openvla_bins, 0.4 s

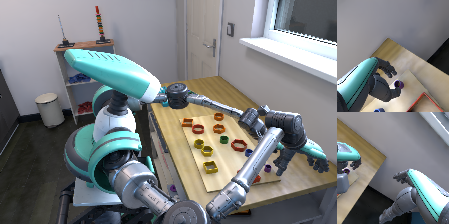R 383 169 679, 5 87 50, 97 -16 19, 96, tips 15 -12 123, 21 106 124, 4 106 125, -13 107 122, -28 104 102. L 400 199 897, 4 87 49, -100 3 3, 33, tips 15 -23 125, 24 -71 125, 6 -71 125, -10 -40 66, -22 -39 60. Base. Camera 696, -5 -87 -50

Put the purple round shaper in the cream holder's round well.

128 128 128 128 128 128 255 128 128 128 128 128 128 128 128 128 128 128 128 128 128 128 127 134 134 130 128 128 89 128 128 128 128 128 128 128 128 128 128 128 128 128 128 128 128 128 128
